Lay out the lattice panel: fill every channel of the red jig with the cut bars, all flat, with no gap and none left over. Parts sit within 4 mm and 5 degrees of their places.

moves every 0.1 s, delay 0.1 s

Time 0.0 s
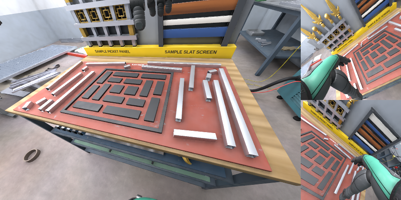C547 R499508305500600501523500597096t515488623i521606624m504606625r487607622l472604602e570487252 L407503304500600501477501403096t515512623i521394624m504394625r487393622l472396602e372514228 E514524

hold
R500496499 L500496499
R499487497501500500500e499492499 L499488497501500500500e498495504
R499477496e498483497 L499478496e496488505
R499468496e497475494 L499469496e496477503
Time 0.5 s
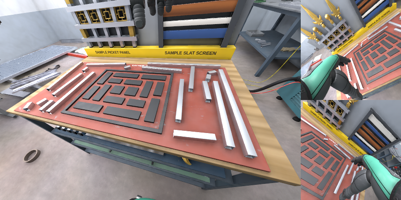C545 R500507307500600502523499597096t515488623i521606624m504606625r487607622l472604602e569488253 L407503305500600502477502403096t515512623i521394624m504394625r487393622l472396602e372517231 E514524

R500469497e496475494 L500469497500500500500e499469498
R500475500e497477494 L501474500e499471496
R501479502500500500500e498478494 L501479502e498473495
R501482502e499479495 L501481503e498475496
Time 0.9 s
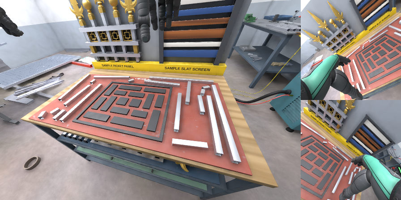C541 R502512314500600501524499597096t515488623i521606624m504606625r487607622l472604602e570495258 L409508314500600502476502403096t515512623i521394624m504394625r487393622l472396602e373521239 E514524

R501482502500500500500e499480495 L500482502e498476497
R500489502e500483497 L501488502499500500500e497483501
R500497503499500500500 L501496503e498493504
Le499501504
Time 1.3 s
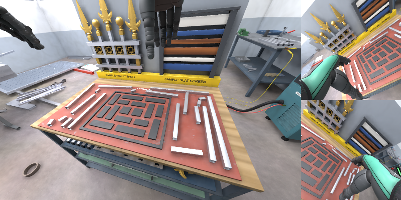C538 R503518320500600501524499597096t515488623i521606624m504606625r487607622l472604602e571498262 L411514320500600501476501403096t515512623i521394624m504394625r487393622l472396602e374524244 E514524

R501503502
hold
hold
hold
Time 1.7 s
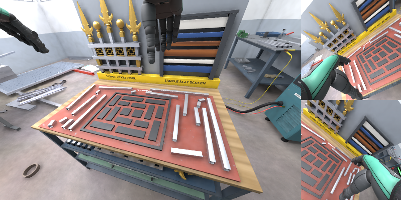C538 R503519320500600500524500597096t515488623i521606624m504606625r487607622l472604602e571499262 L411514320500600501476501403096t515512623i521394624m504394625r487393622l472396602e374524244 E514524

E494508
E477529
E457555
E444571
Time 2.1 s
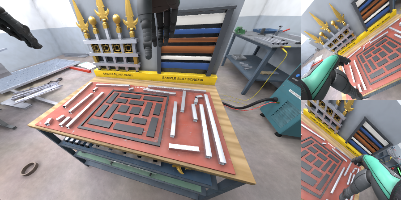C543 R497516321500600500518500598096t515488623i521606624m504606625r487607622l472604602e568496267 L405512315500600501482501402096t515512623i521394624m504394625r487393622l472396602e373522237 E510528

E449564
hold
hold
hold
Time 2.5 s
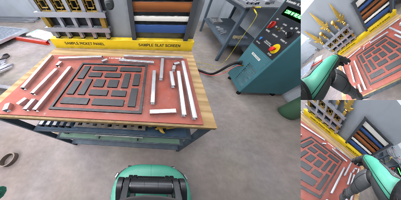C556 R481511321500600500501500600096t515488623i521606624m504606625r487607622l472604602e560491280 L391507300500600501499501400096t515512623i521394624m504394625r487393622l472396602e373517218 E500541

hold
hold
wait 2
B501502500
B503508499
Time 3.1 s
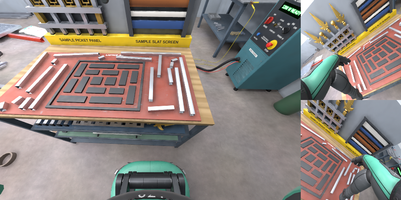C557 R481511321500600500500500600096t515488623i521606624m504606625r487607622l472604602e560491281 L391507299500600501499501400096t515512623i521394624m504394625r487393622l472396602e372517217 E500541

B506519499
B510530498
B514541497
B517550496
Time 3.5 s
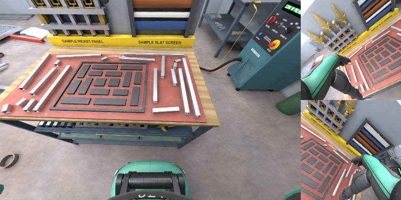C556 R481511321500600501500499600096t515488623i521606624m504606625r487607622l472604602e560491281 L391507299500600501499501400096t515512623i521394624m504394625r487393622l472396602e372517218 E500541

B520557496
B522562496
B523566495
B523568495
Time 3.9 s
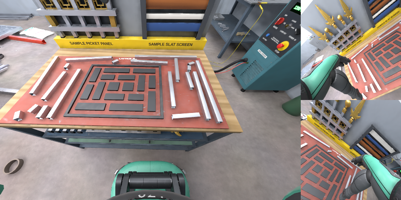C557 R481511321500600501500499600096t515488623i521606624m504606625r487607622l472604602e560491280 L391507299500600501499501400096t515512623i521394624m504394625r487393622l472396602e372517217 E500541

B523568495
B523566495
B522563495
B520557496
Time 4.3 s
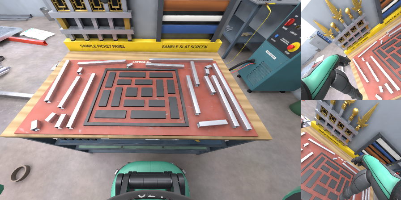C557 R481511321500600500500500600096t515488623i521606624m504606625r487607622l472604602e560491280 L391507299500600501499501400096t515512623i521394624m504394625r487393622l472396602e373517217 E500541

B517550497
B514541497
B510531497
B507520498
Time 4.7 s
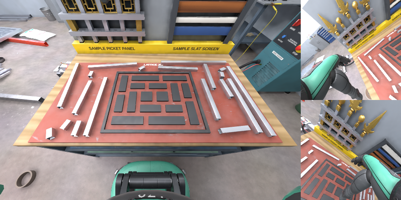C557 R481511321500600500500500600096t515488623i521606624m504606625r487607622l472604602e561491280 L391507299500600501499501400096t515512623i521394624m504394625r487393622l472396602e374517217 E500541

B503510499
hold
hold
hold
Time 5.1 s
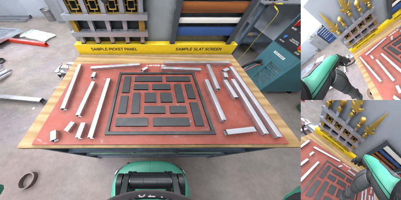C557 R481511321500600500501500600096t515488623i521606624m504606625r487607622l472604602e560491280 L391507299500600501499501400096t515512623i521394624m504394625r487393622l472396602e372517217 E500541

hold
hold
hold
Li501500500r500507501l500501501
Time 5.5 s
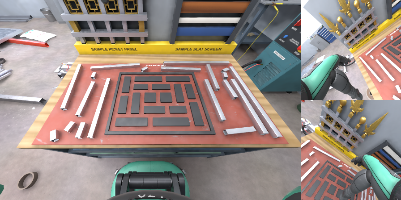C557 R481511321500600500500500600096t515488623i521606624m504606625r487607622l472604602e560491280 L391507299500600501499501400096t515512623i521394624m504394625r487393622l472396602e373517217 E500541

Li502500500m501500500r500533498l502518507
Lm502500500r502561474l505549500
Li502500500r502555453l507563474
Lr504531452l505543454
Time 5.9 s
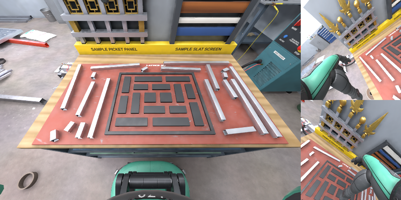C557 R481511321500600500501500600096t515488623i521606624m504606625r487607622l472604602e560491280 L391507299500600501499501400096t515512623i523395624m506394625r489453597l475446602e373517217 E500541

Lr502507473l503515461
Ll501501482
Lr500500494l501500493
Ll501500496
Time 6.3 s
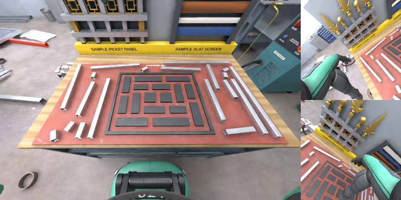C557 R481511321500600500500500600096t515488623i521606624m504606625r487607622l472604602e560491280 L391507299500600501499501400096t515512623i524395624m506394625r490460570l479462562e373517217 E500541

Ri501500500r500494501l500499500 Lr500499497
Ri502500500m501500500r500467498l502482507
Rm502500500r502438474l505451500
Ri502500500m502500500r502445453l507438474
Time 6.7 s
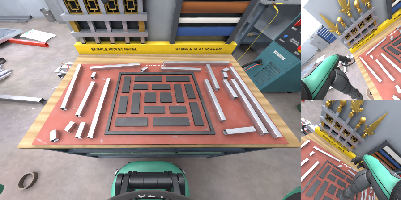C557 R481511321500600500501500600096t515488623i523605624m505606625r487556609l474569608e560491280 L391507299500600501499501400096t515512623i524395624m506394625r490459567l479461560e373517217 E500541

Rr503469452l505456455
Rl503484459
Rr500499491
Rr500500498
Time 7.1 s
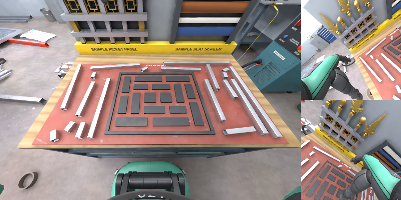C557 R481511321500600500501500600096t515488623i524605624m506606625r490539570l479539562e560491280 L391507299500600501499501400096t515512623i524395624m506394625r490459567l479461560e373517217 E500541

Rr501500498
R499500499499499501500l500500498
R497502498498498503500r500500498
R494505496496497505500r500501497e505501500
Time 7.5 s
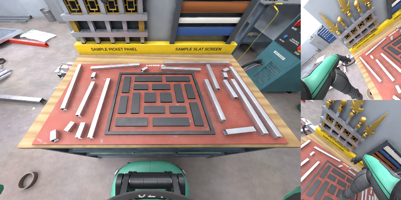C557 R480512321498600499499501600096t515488623i524605624m506606625r490539568l479539560e560492281 L391507299500600501499501400096t515512623i524395624m506394625r490459567l479461560e373517217 E500541

R491507494494496507500r500500498e506501500
R489507492493494509500r500500499e509502500
R486508489491493512500e510505502
R484509486489493515500e511505502
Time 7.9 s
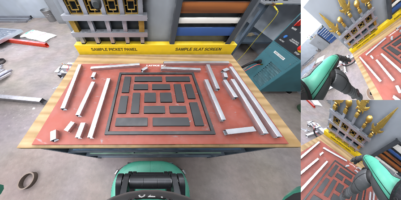C556 R475515318487599489491509599096t515488623i524605624m506606625r490540567l478539559e563493281 L391507299500600501499501400096t515512623i524395624m506394625r490459567l479461560e373517217 E500541

R482507483486493517500e514506501
R481504479485492520500e515506501
R480499477483493523500e518508501
R479494476480494526500e519509501
